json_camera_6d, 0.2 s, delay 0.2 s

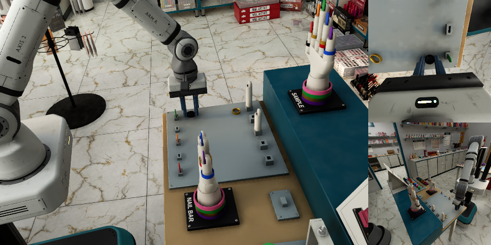R 20 -34 1094, 11 79 60, -99 13 2, 24. Camera 649, -12 -79 -60
{"arm": {"position": [0.020, -0.034, 1.094], "rotation": [0.062, 0.597, -0.800, -0.992, 0.127, 0.018], "gripper": 0.024}}

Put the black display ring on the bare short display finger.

{"arm": {"position": [0.021, -0.041, 1.030], "rotation": [0.061, 0.598, -0.799, -0.992, 0.128, 0.020], "gripper": 0.021}}
